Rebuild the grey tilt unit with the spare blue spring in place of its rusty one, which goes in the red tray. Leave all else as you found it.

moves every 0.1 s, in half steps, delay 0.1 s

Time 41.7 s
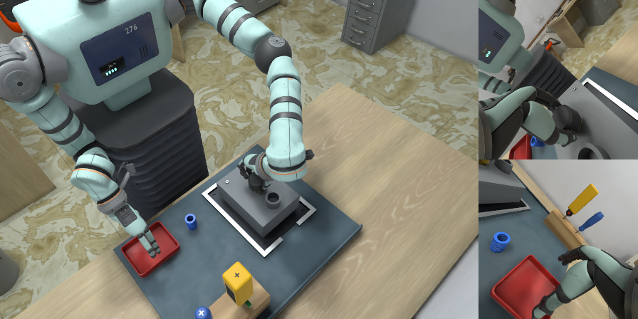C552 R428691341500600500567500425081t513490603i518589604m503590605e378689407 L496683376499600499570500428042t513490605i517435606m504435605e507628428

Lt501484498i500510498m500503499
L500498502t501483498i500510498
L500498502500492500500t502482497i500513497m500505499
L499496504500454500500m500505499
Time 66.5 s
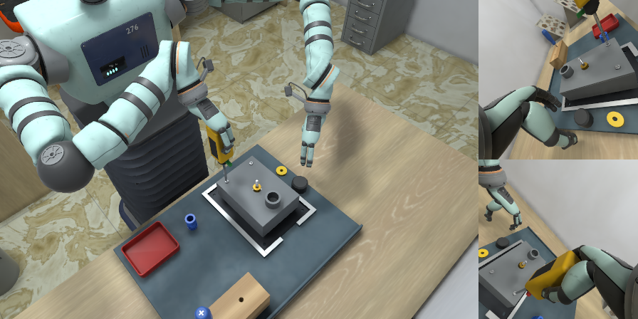C552 R476650380500600499567499426036t513514604i518563605m504563605e412618341 L529683395500600500517500599052t513493604i518429605m504428605e530615487

R496504501
R496506501
R496506501
R496506501
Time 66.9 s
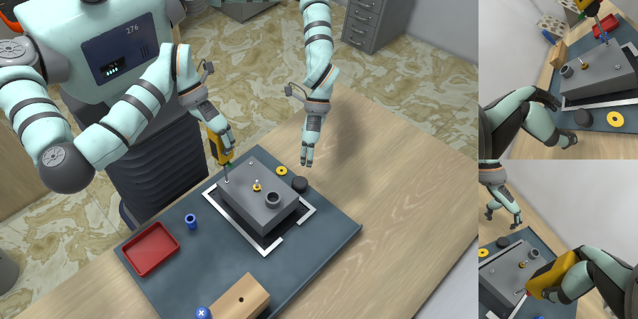C552 R476652380501600499567499425036t513514604i518562605m504563605e412619341 L529683395500600500517500599052t513493604i518429605m504428605e530615487

hold
hold
R498506500
hold
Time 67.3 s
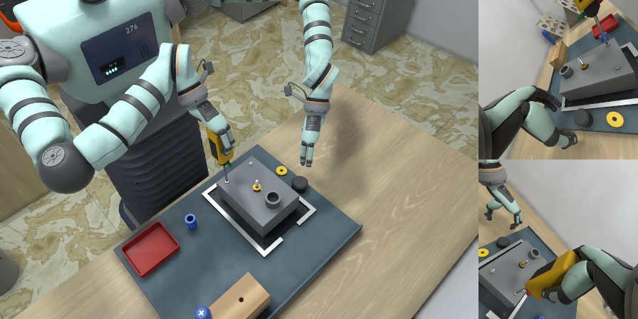C552 R476652380501600499567499425036t513514604i518563605m504563605e412619341 L529683395500600500517500599052t513493604i518429605m504428605e530615487

L498496500
hold
hold
hold
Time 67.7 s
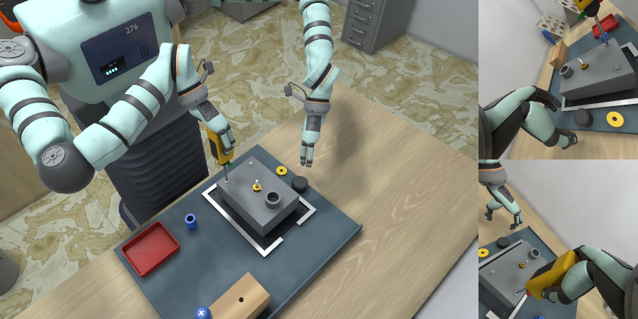C552 R476652380501600500567499425036t513514604i518562605m504563605e412619341 L529683395500600500517500599052t513493604i518429605m504428605e530615487

hold
hold
hold
hold
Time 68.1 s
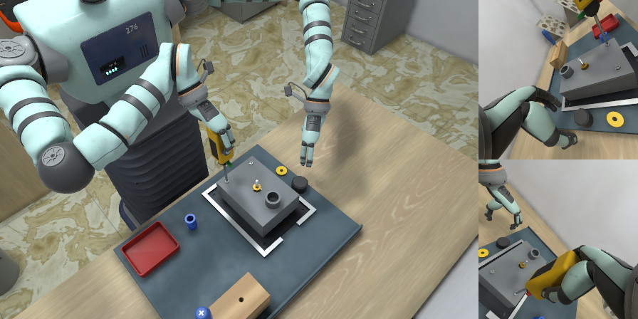C552 R476652380501600500567499425036t513514604i518562605m504563605e412619341 L529683395500600500517500599052t513493604i518429605m504428605e530615487

R496508499
R496506499
hold
hold
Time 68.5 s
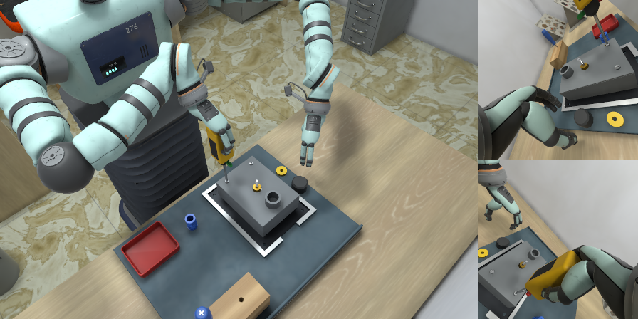C552 R476651380501600500567499425036t513514604i518562605m504563605e412619341 L529683395500600500517500599052t513493604i518429605m504428605e530615487

hold
hold
hold
hold
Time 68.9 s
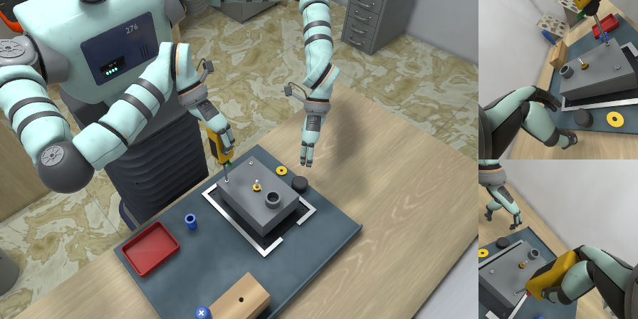C552 R476651380501600500567499425036t513514604i518562605m504563605e412619341 L529683395500600500517500599052t513493604i518429605m504428605e530615487

R496506499
hold
Rt501531491i499480494m500489497
hold
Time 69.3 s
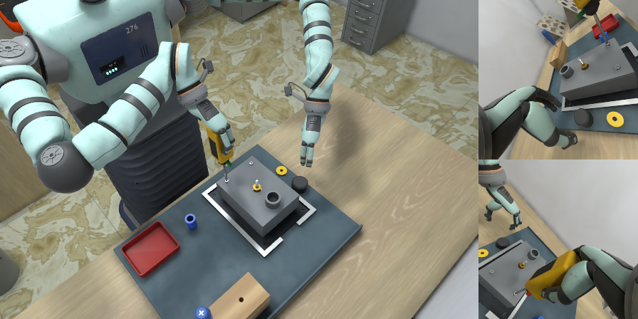C552 R476651380501600500567499425036t513514604i518562605m504563605e412619341 L529683395500600500517500599052t513493604i518429605m504428605e530615487

hold
hold
hold
hold
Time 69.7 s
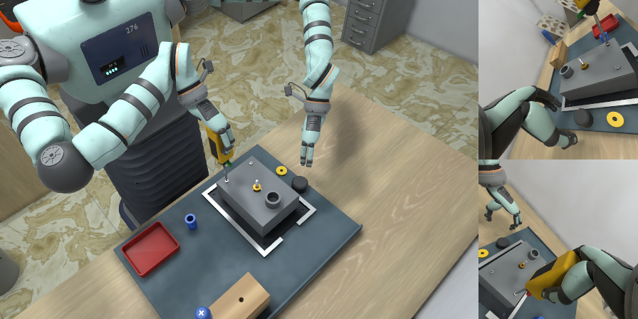C552 R476651380501600500567499425036t513514604i518562605m504563605e412619341 L529683395500600500517500599052t513493604i518429605m504428605e530615487

hold
hold
hold
hold
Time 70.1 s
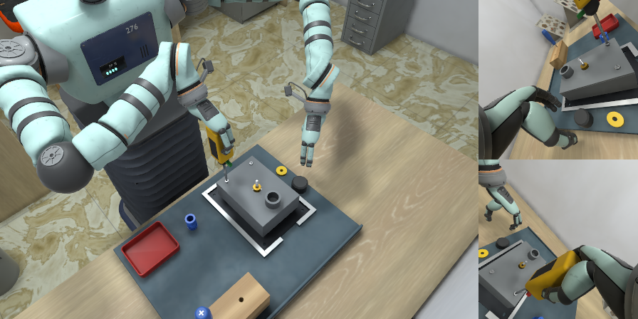C552 R476651380501600500567499425036t513514604i518562605m504563605e412619341 L529683395500600500517500599052t513493604i518429605m504428605e530615487

hold
hold
hold
hold
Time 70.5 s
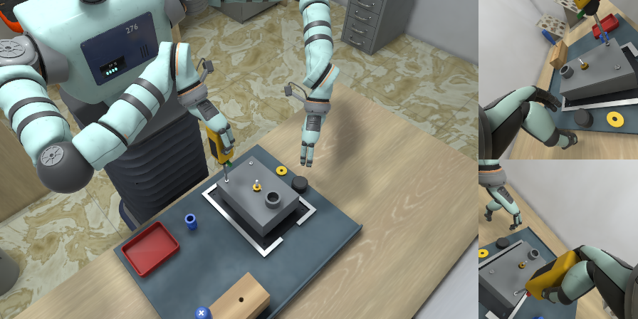C552 R476651380501600500567499425036t513514604i518562605m504563605e412619341 L529683395500600500517500599052t513493604i518429605m504428605e530615487

hold
R498496502
R499484504
R508478510
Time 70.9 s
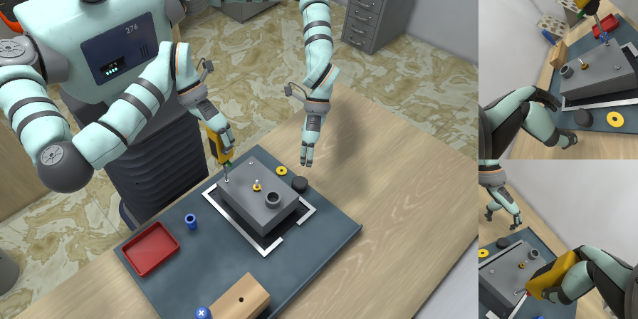C552 R476651380501600500567499426036t513514604i518562605m504563605e412618341 L529683395500600500517500599052t513493604i518429605m504428605e530615487

R520478523
R535484538e543492536
R547488547498500502500e551500546
R547492547
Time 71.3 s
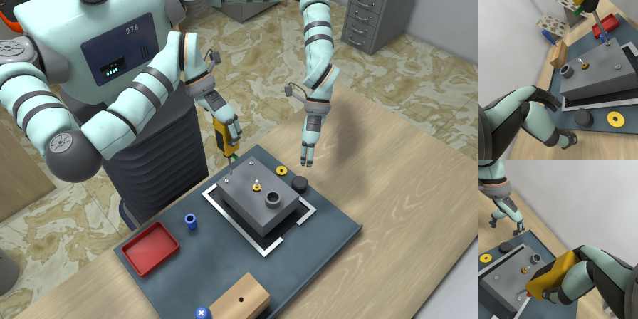C552 R481648385500600499567500425036t512514604i518562605m504563605e418614346 L529683395500600500517500599052t513493604i518429605m504428605e530615487

R542496544500498500500
R530500531
R516502520e516502522
R506502511e508494510
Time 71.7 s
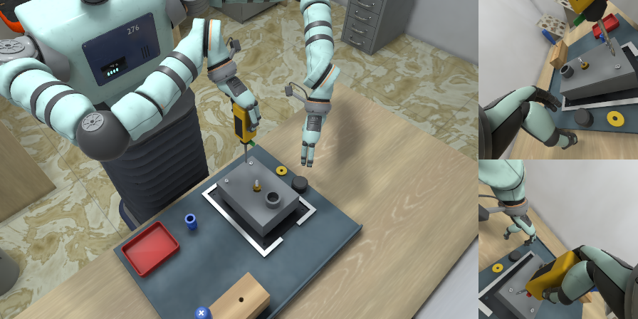C552 R491648394498600498567500426036t512514604i518562605m504563605e427614355 L529683395500600500517500599052t513493604i518429605m504428605e530615487

R503500507t504531490e505492505
hold
hold
hold
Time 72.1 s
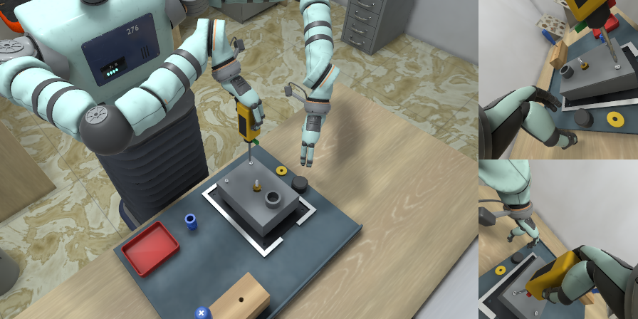C552 R492649395499600499567500426036t512514604i518562605m504563605e428612357 L529683395500600500517500599052t513493604i518429605m504428605e530615487

hold
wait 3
R498500500
R498504500
R498502500
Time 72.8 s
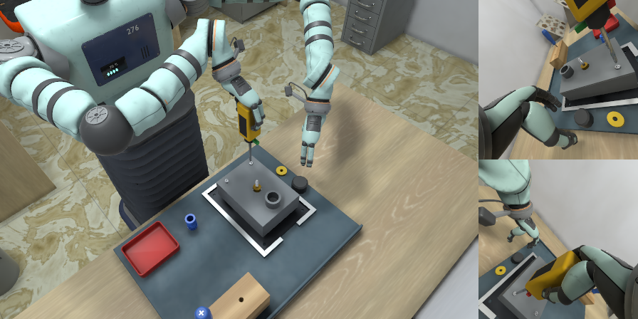C552 R493649395499600499567500426036t513514604i518562605m504563605e428613357 L529683395500600500517500599052t513493604i518429605m504428605e530615487

R498498500
hold
hold
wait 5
R496498501
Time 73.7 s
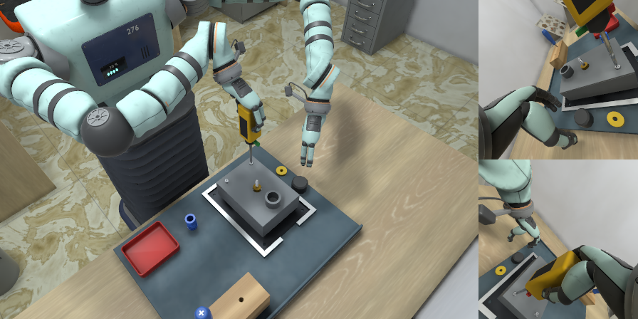C552 R493650395499600499567500426036t513514604i518562605m504563605e428613357 L529683395500600500517500599052t513493604i518429605m504428605e530615487

R496502501
R496502499
R498502500
R498502502
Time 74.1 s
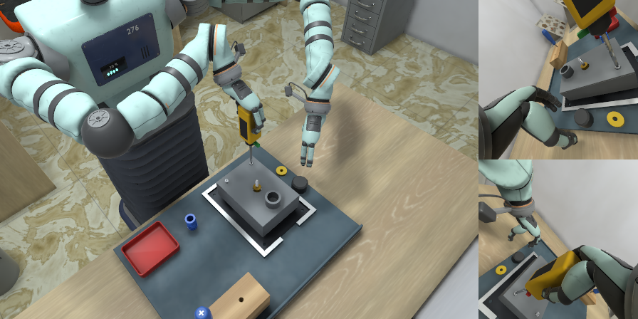C552 R493651395499600499567500426036t513514604i518562605m504563605e428614357 L529683395500600500517500599052t513493604i518429605m504428605e530615487

R496502501
R496504499
hold
hold
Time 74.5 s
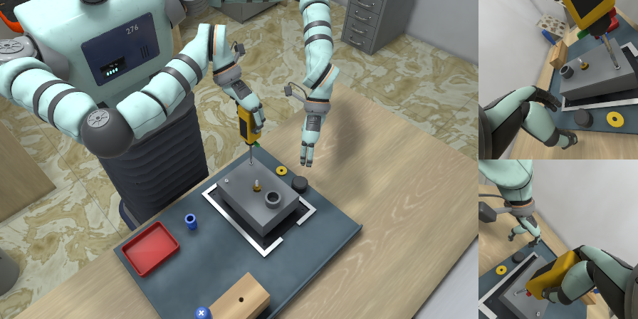C552 R493652395499600499567500426036t513514604i518562605m504563605e428615357 L529683395500600500517500599052t513493604i518429605m504428605e530615487

hold
hold
hold
hold
